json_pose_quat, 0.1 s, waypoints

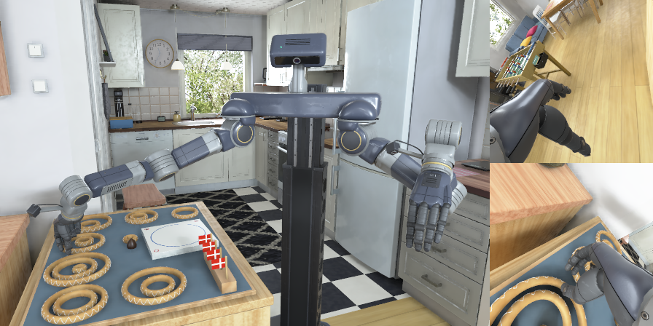R 555 -580 49, -1 0 -100, -43 -90 1, 23, tips 15 28 124, 24 66 125, 6 66 125, -10 40 66, -22 39 60. L 457 384 216, 0 0 -100, -98 21 0, 96, tips 15 12 123, 21 -106 124, 4 -106 125, -13 -107 122, -28 -104 102. Base. Camera 1283 315 547, -90 -37 -22, -38 92 -1
{"right": {"position": [0.555, -0.580, 0.049], "rotation": [0.002, 0.975, -0.222, -0.003], "gripper": 0.023, "thumb": [0.015, 0.028, 0.124], "index": [0.024, 0.066, 0.125], "middle": [0.006, 0.066, 0.125], "ring": [-0.010, 0.040, 0.066], "little": [-0.022, 0.039, 0.060]}, "left": {"position": [0.457, 0.384, 0.216], "rotation": [0.000, 0.629, -0.778, 0.000], "gripper": 0.096, "thumb": [0.015, 0.012, 0.123], "index": [0.021, -0.106, 0.124], "middle": [0.004, -0.106, 0.125], "ring": [-0.013, -0.107, 0.122], "little": [-0.028, -0.104, 0.102]}, "base": [0.000, 0.000, 0.000]}

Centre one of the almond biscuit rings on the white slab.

{"right": {"position": [0.555, -0.575, 0.037], "rotation": [0.002, 0.976, -0.216, -0.002], "index": [0.024, 0.066, 0.126], "little": [-0.021, 0.039, 0.060]}, "left": {"position": [0.457, 0.383, 0.216], "rotation": [0.000, 0.630, -0.776, 0.001]}}
